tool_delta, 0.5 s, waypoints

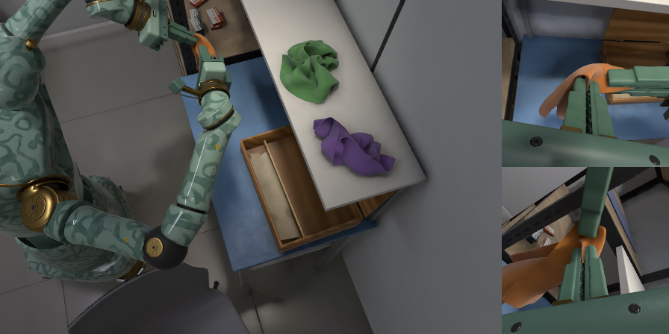R -114 788 633, -23 17 96, 24 -94 23, 2. L -143 777 667, 77 64 7, 10 0 -100, 3. Base. Camera 1144, 0 92 40, 100 0 0

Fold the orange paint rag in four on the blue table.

R500500500500500500499 L494491481500500500531 B500500500
